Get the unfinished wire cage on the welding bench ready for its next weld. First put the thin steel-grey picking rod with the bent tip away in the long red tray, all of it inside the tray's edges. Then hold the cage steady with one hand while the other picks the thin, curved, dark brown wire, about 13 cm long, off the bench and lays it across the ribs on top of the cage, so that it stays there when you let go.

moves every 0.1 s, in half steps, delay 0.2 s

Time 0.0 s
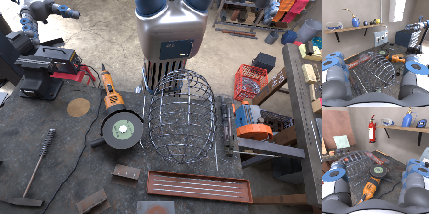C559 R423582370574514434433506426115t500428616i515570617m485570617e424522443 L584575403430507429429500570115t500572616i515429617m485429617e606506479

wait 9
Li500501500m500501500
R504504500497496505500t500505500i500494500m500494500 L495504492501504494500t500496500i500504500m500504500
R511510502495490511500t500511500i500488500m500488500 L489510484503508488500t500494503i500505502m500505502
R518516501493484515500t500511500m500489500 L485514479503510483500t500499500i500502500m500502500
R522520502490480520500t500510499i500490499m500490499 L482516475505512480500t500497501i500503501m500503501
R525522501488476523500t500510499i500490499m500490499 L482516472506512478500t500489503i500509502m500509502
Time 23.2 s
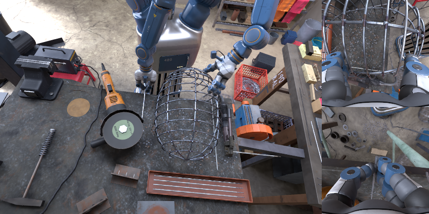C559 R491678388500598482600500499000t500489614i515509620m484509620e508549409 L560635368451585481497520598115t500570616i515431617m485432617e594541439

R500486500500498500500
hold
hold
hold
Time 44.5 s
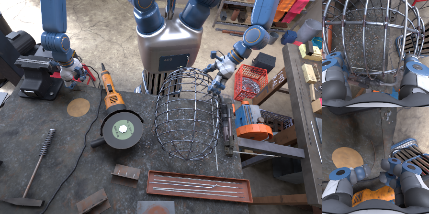C559 R410664380500600500530500595016t500480608i515519609m485518609e423554433 L560635368451585482498520598114t500569617i515432618m485433617e594541438

R508534498 L498498499t500499500i500501500m500502500
R507534500502502501500 Lt500496500i500503500m500504500
R506528501 Lt500491500i500504500m500504500
R504522500500500500500 Lt500493499m500504499
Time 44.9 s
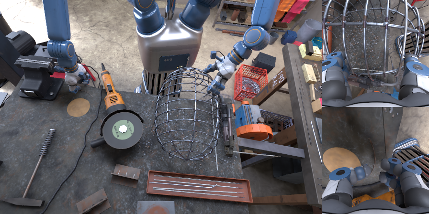C559 R413673380500600500531500595016t500480608i515519609m485518609e421559429 L560634367450585483500520598109t500567617i515435618m485436618e594541438

R502518501 Lt500499499i500504499m500504499
R500516500 Lt500504499m500499499
R500514500 Lt500499500i499500500m500501500
R500514500 Lt500497501i500499501m500501501
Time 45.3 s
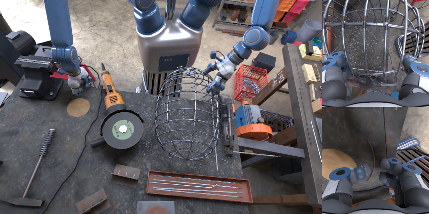C559 R413677380500600500531500595016t500480608i515519609m485518609e420561427 L560635367450585483500520598104t500565616i515438617m485438617e594541438

R499514502 Lt500495501i500501501m500503501
R499514502
R500508500
hold
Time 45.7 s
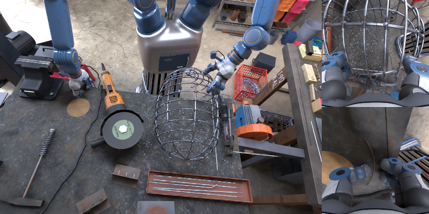C559 R413680380500600500531500595016t500480607i515519609m485518609e420564426 L560634367450585483500520598103t500563616i515437618m485438617e594541438

Rt500499501
hold
Rt500501501i500497500m500497500
Rt500504501i500495500m500495500
Ri500495500
Rt500504501i500494501m500494502
Rt500504500i500493502m500494502
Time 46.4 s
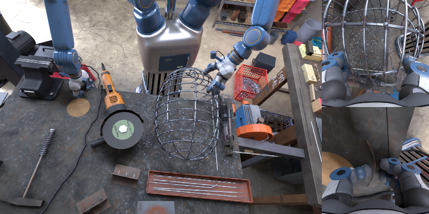C559 R413680380500600500531500595011t500483607i515516610m485516610e420564426 L560635367450585483500520598103t500563616i515437618m485438617e594541438

Rt500504500i500493501m500493501
Rt500505500i500494500m500494500
Rt500505500i500496499
Rt500502500i500501501m500501501
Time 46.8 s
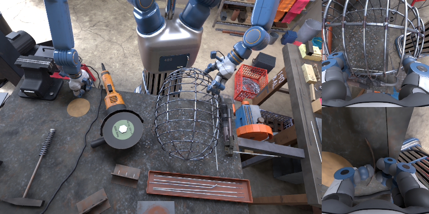C559 R413680380500600500531500595000t500487608i515509611m485509611e420564426 L560634367450585483500520598103t500563616i515437618m485438617e594541438

Rt500501499i500499500m500499500
Rt500502498i500498499m500498499
hold
hold
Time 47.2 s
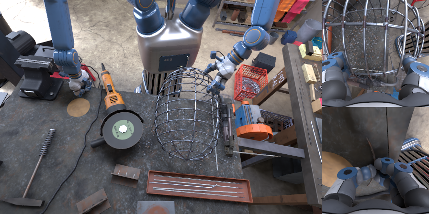C559 R413680380500600500531500595000t500490607i515507610m485506610e420564426 L560634367450585483500520598103t500563616i515437618m485438617e594541438

R502494501t500502499
R502484501
R499478502
R499476502
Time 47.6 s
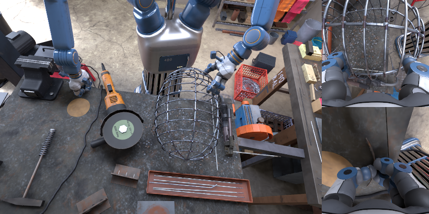C559 R413679380500600500530500595000t500491607i515506610m485506610e420563426 L560635367450585483500520598103t500563616i515437618m485438617e594541438

R503466502
R506452501
R512436500500502500500
R518424497499504497500
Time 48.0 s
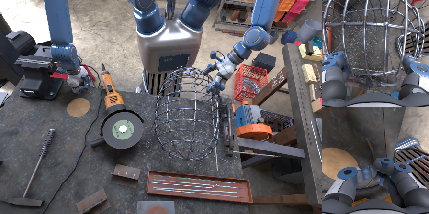C559 R414671380500600500530500595000t500491607i515506610m485506610e422557429 L560634367450585483500520598103t500563616i515437618m485438617e594541438

R539424489498510496500
R558432481499518495500
R575444473497524493500
R585452467495528492500
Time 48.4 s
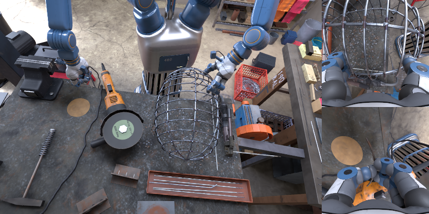C559 R422655378502600499538500592000t500491607i515506610m485506610e429547434 L560634367450585483500520598103t500563616i515437618m485438617e594541438

R588456467496528491500
R588456467495528490500
R588456467494530491500
R587458468496530491500
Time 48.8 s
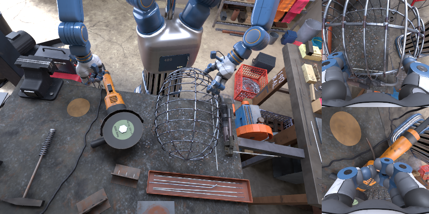C559 R440645370507600494557501582000t500491607i515506610m485506610e436542433 L560635367450585483500520598103t500563616i515437618m485438617e594541438

R587458468496528491500
R586456466495528492500
R588456467495528492500
R588456467495528490500
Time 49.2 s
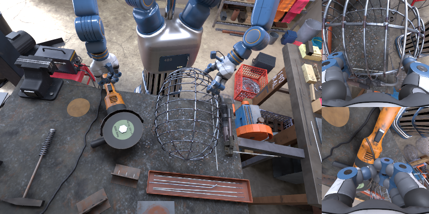C559 R460636363511599488574499568000t500491607i515506610m485506610e442538432 L560634367450585483500520598103t500563616i515437618m485438617e594541438

R588456467495530490500
R588456467495530490500
R587458468495528492500
R587458468495528492500
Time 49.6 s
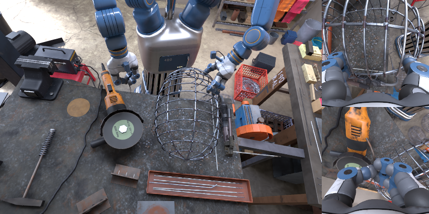C559 R479626355515597482586496550000t500491607i515506610m485506610e448537429 L560634367450585483500520598103t500563616i515437618m485438617e594541438

R588458467496530491500
R588456467495530490500
R588458467495530492500
R590464468499530495500i500499500
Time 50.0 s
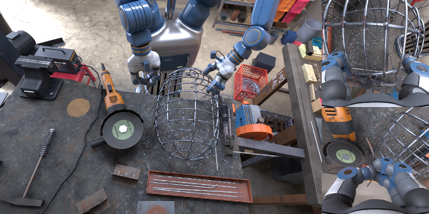C559 R498617348516595475595492530000t500491607i515506610m485506610e454537424 L560635367450585483500520598103t500563616i515437618m485438617e594541438

R589482472508528498500
R589498477518528501500
R582510480523528505500
R575516485525524506500t500503498
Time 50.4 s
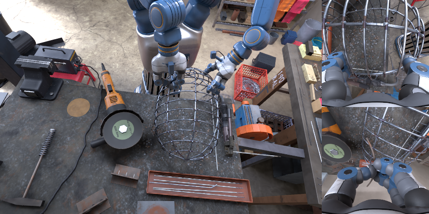C559 R518613341512597478599490508000t500491607i515506611m485506610e466541413 L560634367450585483500520598103t500563616i515437618m485438617e594541438

R566518488524520507500
R557516490522518506500
R549516492517514506500
R542518493514508504500
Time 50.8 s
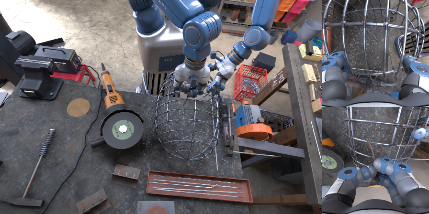C559 R533616338505600494599495490000t500491607i515506611m485506610e482551401 L560635367450585483500520598103t500563616i515437618m485438617e594541438

R535518496511504505500
R527516498509502505500
R516510500505500503500
hold
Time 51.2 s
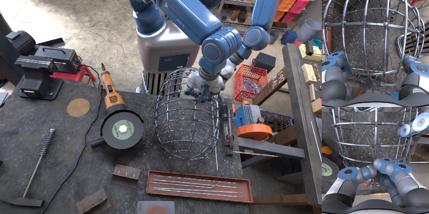C559 R541620337501600504599500485000t500491607i515506611m485506610e493560396 L560635367450585483500520598103t500563616i515437618m485438617e594541438

hold
hold
hold
R499502502500500493500
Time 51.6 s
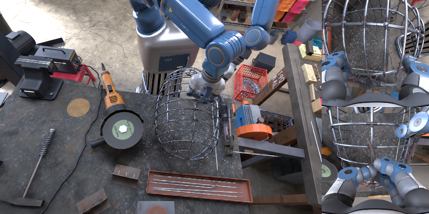C559 R541621337500600505599500485000t500491607i515506611m485506610e494561395 L560635367450585483500520598103t500563616i515437618m485438617e594541438

R498504503498500485500
R496504502497500482500
R497504505499500483500e458492500
R497504505499500483500
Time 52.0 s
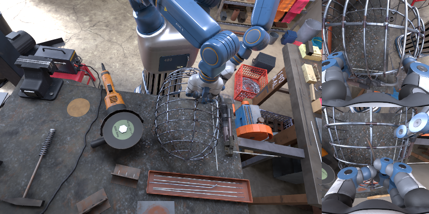C559 R541621337509600503599491486000t500491607i515506611m485506610e489559396 L560634367450585483500520598103t500563616i515437618m485438617e594541438

R498504503497498482500
R498504503498498485500
R498506503498500487500
R499510502
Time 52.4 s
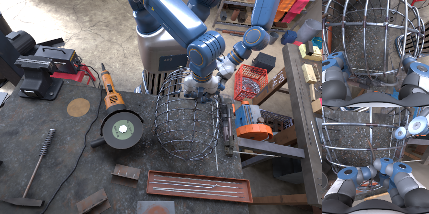C559 R540623338522598502597479487000t500491607i515506611m485506610e481558396 L560634367450585483500520598103t500563616i515437618m485438617e594541438

R499510502
hold
Li499502501
Ri500498498
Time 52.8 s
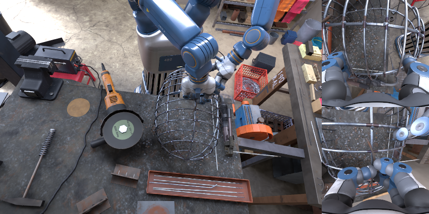C559 R540624338524597501596476486000t500491607i515506611m485506610e479558396 L560634367450585483500520598103t500563616i515437618m485438617e594541438

hold
Rt500502499i500499499
R499502502t500501500m500499500
Rt500499500i500500501m500501500
Rt500498500i500501501m500501501
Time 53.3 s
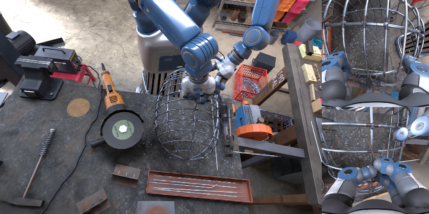C559 R540624338524597501596476486000t500491607i515506610m485506610e479558396 L560634367450585483500520598103t500563616i515437618m485438617e594541438

Rt500497500i500502501m500502501
Rt500496500i500503501m500503500
Rt500493500i500509498m500509498
R500502500t500488501i500513498m500514500
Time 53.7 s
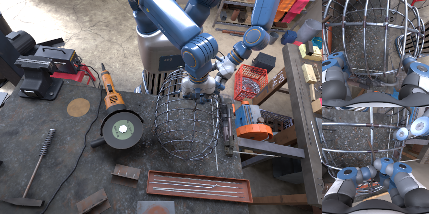C559 R540624338524597501596476486000t500490607i515507611m485507611e479558396 L560634367450585483500520598103t500563616i515437618m485438617e594541438

R500502500t500487501i500510498m500511499
Rt500487502m500506500
Rt500489503
Rt500490504
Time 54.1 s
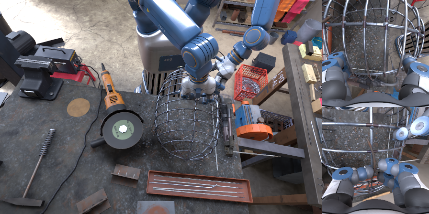C559 R541624338524597501596476487012t500482605i515517609m485517609e479558396 L560634367450585483500520598103t500563616i515437618m485438617e594541438

Rt500492505
hold
Rt500493505
Rt500493506
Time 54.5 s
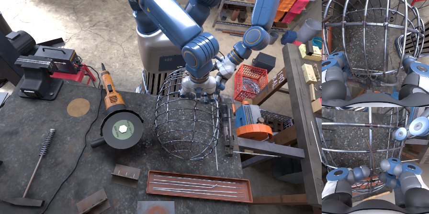C559 R541624338524597501596476487017t500478605i515519609m485518609e479558396 L560634367450585483500520598103t500563616i515437618m485438617e594541438

hold
Rt500494506
Rt500493506
Rt500493506
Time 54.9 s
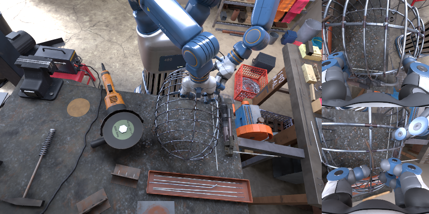C559 R541624338524597501596476487017t500479606i515519609m485518609e479558396 L560634367450585483500520598103t500563616i515437618m485438617e594541438

Rt500493506
Rt500493506
hold
hold
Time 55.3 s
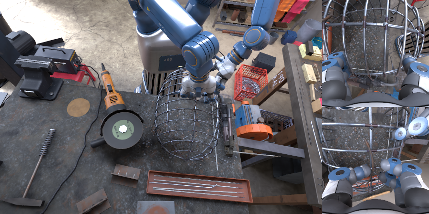C559 R540623338524597501596476487016t500480608i515519609m485518609e479557396 L560634367450585483500520598103t500563616i515437618m485438617e594541438

Lt500499500i500501500
R499510502 Lm500501500
Rt500492505 Lt500501500i500499500m500499500
Lt500502500i500499500m500498500
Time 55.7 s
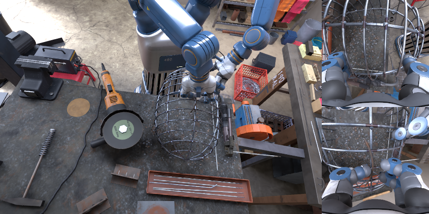C559 R540623338524597501596476487016t500480608i515519609m485518609e479557396 L560634367450585483500520598103t500563616i515437618m485438617e594541438

Lt500502500i500498500m500498500
Lt500503500i500497500m500498500
Rt500492504 Lm500498500
Lt500502500i500499500m500498500
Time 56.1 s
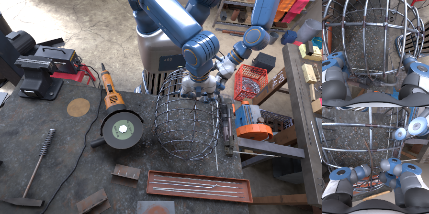C559 R540623338524597501596476487016t500480609i515519609m485518609e479557396 L560634368450585483500520598107t500565616i515435618m485435617e594541438

hold
Lt500501500
R497510501
hold
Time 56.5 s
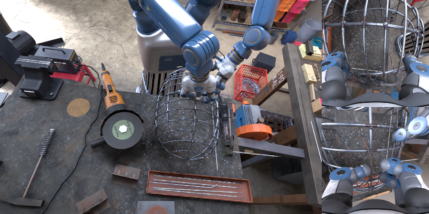C559 R541623338524597501596476487016t500480608i515519609m485518609e479557396 L560634367450585483500520598111t500567616i515434618m485433617e594541438

R497508501
R497506501
R497502501t500492503
R497490501 L500498500
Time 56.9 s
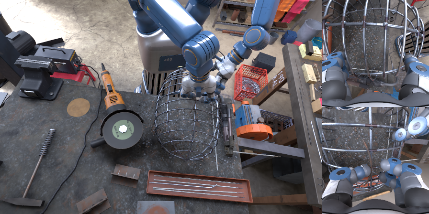C559 R541623338524597501596476487016t500479609i515519609m485518609e479557396 L560634367450585483500520598112t500568616i515434618m485433617e594541438

R496474502 L502494501
R495464504498498499500t500499500 L507486504
R490460508495496497500t500506497 L515476507
R476462513490494497500t500507497 L519472507
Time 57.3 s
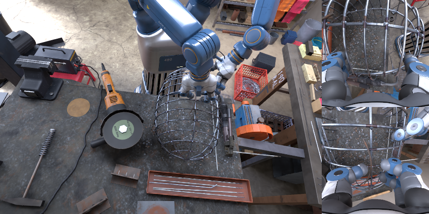C559 R540619338524597501596476487023t500473611i515519609m485518609e479556398 L560634367450585483500520598112t500568616i515434618m485433617e594540439

R460466520484490495500t500502497i500504500m500504500 L519472507
R449470526481486493500t500494498i500509500m500510500 L525470506
R445474530479484492500t500487499i500514500m500515500 L531470507t500503500i500497500m500498501
R443476529478484494500t500484502i500516502m500517502 L539470505i500496499m500496500
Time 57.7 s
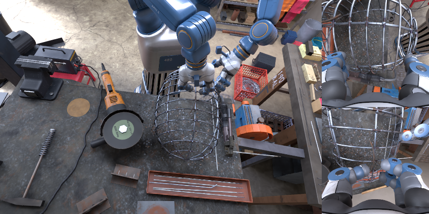C559 R534612341527596494596472495019t500478608i515520609m485519609e469547406 L565628369450585483500520598112t500568616i515434618m485433617e595538443

R446476528478484494500 L545468504t500503500
R448476527479486492500i500508502 L546468505t500502500i500498500
R452478525481486493500 L542472504
R461484518486488496500 L533478504
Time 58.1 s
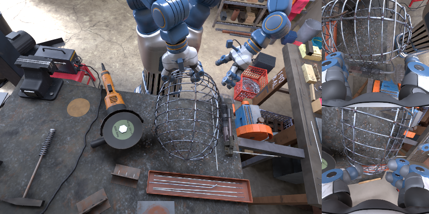C559 R522607347534592482594468512049t500463609i515534610m485535611e457538420 L573621369450585483500520598115t500571616i515430617m485429617e598537447

R473488514490492497500 L525482501
R487494506 L516492500
R496498502
R500500500500500500500 L500500500
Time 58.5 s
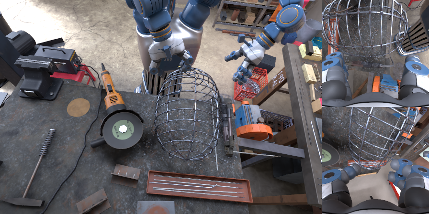C559 R514603351539589475592466522054t500461610i515537611m485537611e453535428 L580616370450585483500520598115t500572616i515429617m485429617e599536449

hold
hold
hold
hold
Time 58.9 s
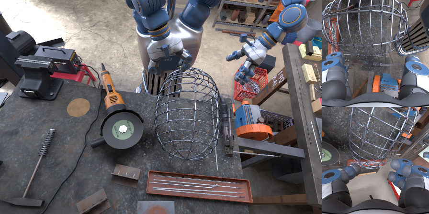C559 R514603351539589475591466522054t500461610i515537611m485537611e453535428 L580616370450585483500520598115t500572616i515429617m485429617e599536449

hold
hold
hold
hold
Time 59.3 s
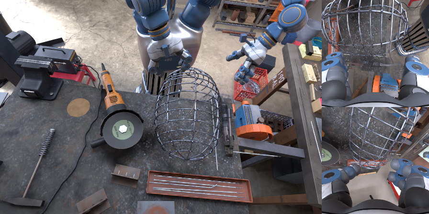C559 R514603351539589475592466522054t500461610i515537611m485537611e453535428 L580616370450585483500520598115t500572616i515429617m485429617e599536449

hold
hold
hold
hold
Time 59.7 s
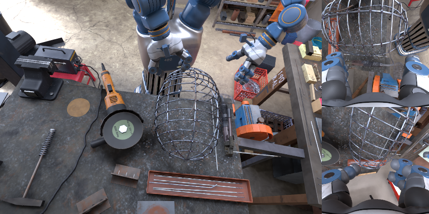C559 R514603351539589475592466522054t500461610i515537611m485537611e453535428 L580616370450585483500520598115t500572616i515429617m485429617e599536449

done
